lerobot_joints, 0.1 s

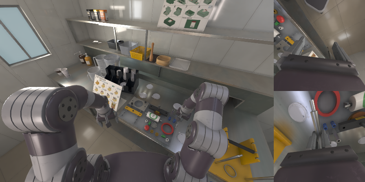R joints 25 32 24 100 -5 18 19, 422 -367 165, 9 -7 -99, 63 78 0, 17. L joints 0 -4 23 126 0 35 16, 322 186 296, 1 0 -100, -28 96 0, 94. Torso joints 851. Base. Camera 25 -1 882, 72 0 -69, 0 -100 0
{"right_j1.pos": 25.3, "right_j2.pos": 31.9, "right_j3.pos": 23.9, "right_j4.pos": 100.0, "right_j5.pos": -5.3, "right_j6.pos": 18.0, "right_j7.pos": 18.6, "right_grip.pos": 18, "left_j1.pos": -0.2, "left_j2.pos": -3.7, "left_j3.pos": 23.0, "left_j4.pos": 125.7, "left_j5.pos": 0.3, "left_j6.pos": 34.5, "left_j7.pos": 16.1, "left_grip.pos": 100, "t1.pos": 851.5, "forward.pos": 0.0, "left.pos": 0.0, "turn_left.pos": 0.0}

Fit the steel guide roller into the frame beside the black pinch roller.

{"right_j1.pos": 33.4, "right_j2.pos": 30.3, "right_j3.pos": 23.4, "right_j4.pos": 100.3, "right_j5.pos": -1.8, "right_j6.pos": 19.2, "right_j7.pos": 24.4, "right_grip.pos": 12, "left_j1.pos": -0.2, "left_j2.pos": -3.7, "left_j3.pos": 23.0, "left_j4.pos": 125.7, "left_j5.pos": 0.2, "left_j6.pos": 34.5, "left_j7.pos": 16.2, "left_grip.pos": 100, "t1.pos": 851.5, "forward.pos": 0.0, "left.pos": 0.0, "turn_left.pos": 0.0}
